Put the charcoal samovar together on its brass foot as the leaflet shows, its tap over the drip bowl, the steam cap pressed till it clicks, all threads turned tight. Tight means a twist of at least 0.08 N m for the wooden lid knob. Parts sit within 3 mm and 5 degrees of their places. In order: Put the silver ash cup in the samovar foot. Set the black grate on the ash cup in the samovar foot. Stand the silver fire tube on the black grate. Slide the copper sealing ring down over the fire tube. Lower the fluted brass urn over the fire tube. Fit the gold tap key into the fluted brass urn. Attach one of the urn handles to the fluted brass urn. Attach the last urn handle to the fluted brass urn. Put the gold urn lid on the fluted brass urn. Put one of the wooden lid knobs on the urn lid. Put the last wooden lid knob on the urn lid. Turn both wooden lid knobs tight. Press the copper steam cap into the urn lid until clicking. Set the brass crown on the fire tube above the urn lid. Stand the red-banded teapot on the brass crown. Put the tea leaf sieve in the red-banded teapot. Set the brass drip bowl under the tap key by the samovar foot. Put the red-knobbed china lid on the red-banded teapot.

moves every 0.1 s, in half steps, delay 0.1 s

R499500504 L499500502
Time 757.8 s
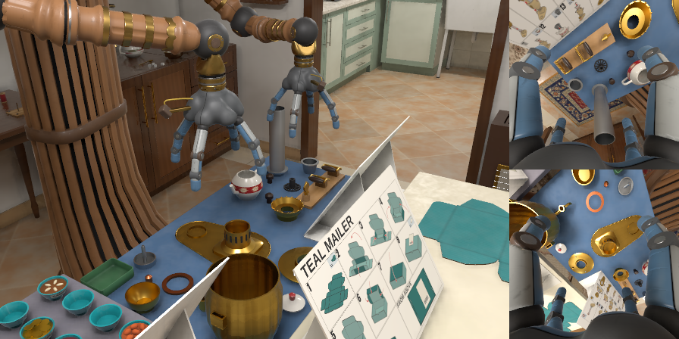C527 R476622502500600500536500593195t500390679i609500679m500609679r391500679e379527472 L537641616500600500464500407195t500610679i610500679m500390679r390500679e490579710

L499488504
R499500502 L499470504
L499452502
L497442501e522476497
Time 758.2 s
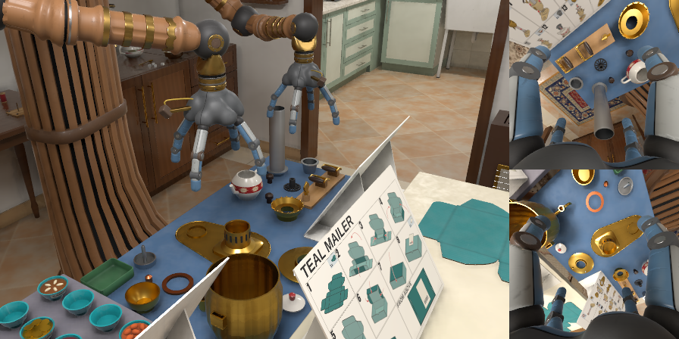C527 R476622502500600500536500593195t500390679i609500679m500609679r391500679e380527472 L537636617500600500464500407195t500610679i610500679m500390679r390500679e491578710

L497448501e521476499
L499464504
L499482502
L499494502
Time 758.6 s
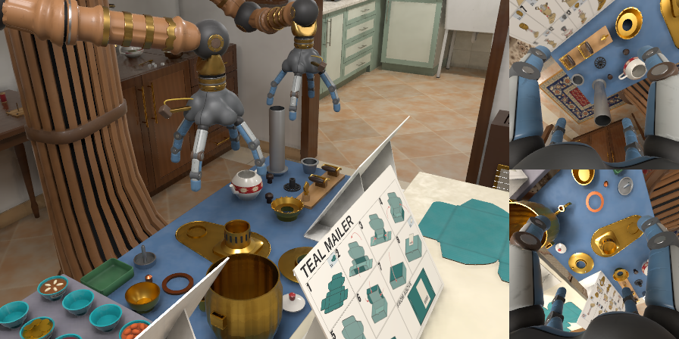C527 R476622502500600500536500593195t500390679i609500679m500609679r391500679e379527472 L537626616500600500464500407195t500610679i610500679m500390679r390500679e494575710

L499500504
hold
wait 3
L499502504
L498502506
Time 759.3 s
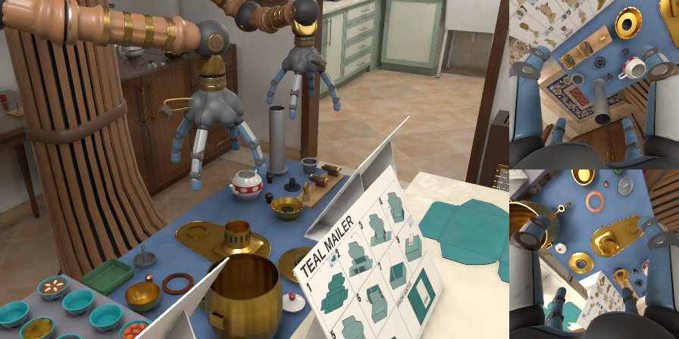C527 R476622502500600500536500593195t500390679i609500679m500609679r391500679e379527472 L537626616500600500464500407195t500610679i610500679m500390679r390500679e494574710

hold
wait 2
R499500504
R497500510500504500500
R498500520500508500500
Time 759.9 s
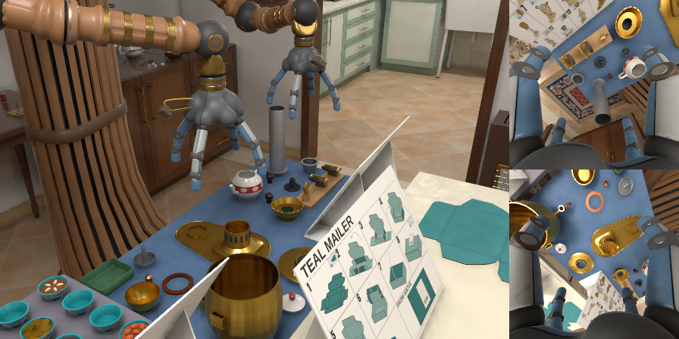C527 R476622502500600500536500593195t500390679i609500679m500609679r391500679e379527472 L537626617500600500464500407195t500610679i610500679m500390679r390500679e494575711

R496500530499512502500e511518506
R495500541499516502500e512526508
R494500551501520503500e511532510
R492500558501524503500e513532511
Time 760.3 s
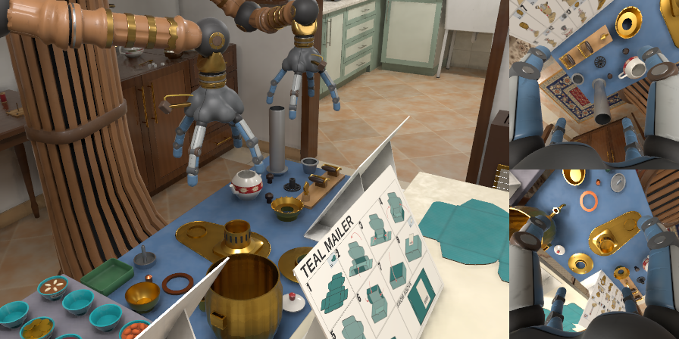C527 R476622508499600500544500590195t500390679i609500679m500609679r391500679e380531473 L537626617500600500464500407195t500610679i610500679m500390679r390500679e494575711

R492498563499528502500e515532511
R492494565499532502500e516540516
R490492564500532500500e513542517
R488490561500532500500e513540517
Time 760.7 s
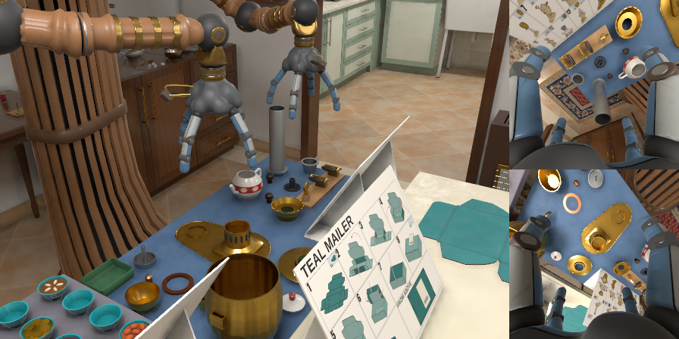C527 R474621521498600501562500578195t500390679i609500679m500609679r391500679e382539476 L537626617500600500464500407195t500610679i610500679m500390679r390500679e494574711

R489488560498532499500e515538518
R490490558498532499500e517538520
R490490551500530500500e515534520
R490488543500528500500e513530517
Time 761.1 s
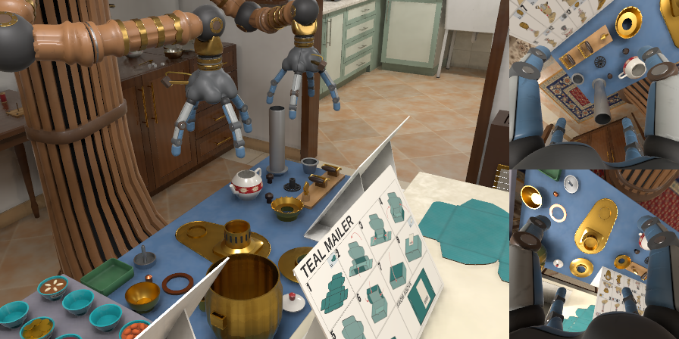C527 R472619533499600500580501560195t500390679i609500679m500609679r391500679e383548479 L537626617500600500464500407195t500610679i610500679m500390679r390500679e494574710

R491490535498524499500e512526514 L497502501
R493492529498518499500
R495494522500514500500
R496496513500508500500
